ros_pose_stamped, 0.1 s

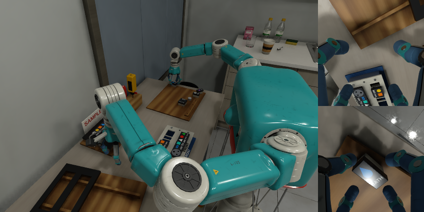R 467 -589 45, 0 1 -100, -91 42 1, 51, tips 0 -33 123, 33 0 123, 0 32 123, -33 0 123. L 518 275 246, 0 0 -100, 96 26 0, 76, tips 0 45 123, 44 0 123, 0 -45 123, -44 0 123. Base. Camera 291 684 757, 18 -79 -59, -98 -22 0
right_pose: {position: {x: 0.4671, y: -0.5887, z: 0.0448}, orientation: {x: -0.540, y: 0.842, z: 0.003, w: 0.001}}
right_gripper: {position: 0.0515}
right_thumb: {thumb_x: 0.0000, thumb_y: -0.0327, thumb_z: 0.1233}
right_index: {index_x: 0.0327, index_y: 0.0000, index_z: 0.1231}
right_middle: {middle_x: 0.0000, middle_y: 0.0322, middle_z: 0.1228}
right_ring: {ring_x: -0.0328, ring_y: 0.0000, ring_z: 0.1232}
left_pose: {position: {x: 0.5176, y: 0.2748, z: 0.2462}, orientation: {x: -0.606, y: -0.795, z: 0.003, w: 0.000}}
left_gripper: {position: 0.0763}
left_thumb: {thumb_x: 0.0000, thumb_y: 0.0449, thumb_z: 0.1232}
left_index: {index_x: 0.0441, index_y: 0.0000, index_z: 0.1231}
left_middle: {middle_x: 0.0000, middle_y: -0.0448, middle_z: 0.1231}
left_ring: {ring_x: -0.0443, ring_y: 0.0000, ring_z: 0.1232}
base: {forward: 0.0000, left: 0.0000, turn_left: 0.000}

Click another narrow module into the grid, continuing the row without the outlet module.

right_pose: {position: {x: 0.4675, y: -0.5878, z: 0.0393}, orientation: {x: -0.540, y: 0.842, z: 0.003, w: 0.001}}
right_gripper: {position: 0.0508}
right_thumb: {thumb_x: 0.0000, thumb_y: -0.0321, thumb_z: 0.1226}
right_index: {index_x: 0.0325, index_y: 0.0000, index_z: 0.1232}
right_middle: {middle_x: 0.0000, middle_y: 0.0320, middle_z: 0.1229}
right_ring: {ring_x: -0.0326, ring_y: 0.0000, ring_z: 0.1233}
left_pose: {position: {x: 0.5178, y: 0.2749, z: 0.2460}, orientation: {x: -0.606, y: -0.795, z: 0.003, w: 0.001}}
left_gripper: {position: 0.0765}
left_thumb: {thumb_x: 0.0000, thumb_y: 0.0442, thumb_z: 0.1230}
left_index: {index_x: 0.0444, index_y: 0.0000, index_z: 0.1231}
left_middle: {middle_x: 0.0000, middle_y: -0.0451, middle_z: 0.1231}
left_ring: {ring_x: -0.0446, ring_y: 0.0000, ring_z: 0.1232}
base: {forward: 0.0002, left: 0.0000, turn_left: 0.000}
